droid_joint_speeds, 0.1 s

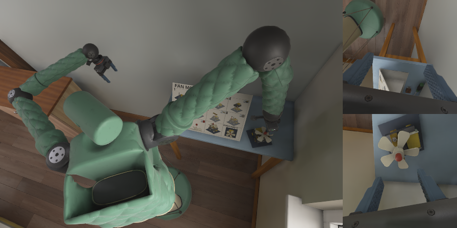R joints 7 143 -97 126 137 -6 48, 23 -821 222, -4 -21 -98, 98 -19 0, 60. L joints 92 36 -80 117 104 -90 -43, 622 8 383, -12 -17 -98, 82 -58 0, 90. Torso joints 906. Base. Camera -312 -313 1296, 49 1 -87, -24 -96 -15

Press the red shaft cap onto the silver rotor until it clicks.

done
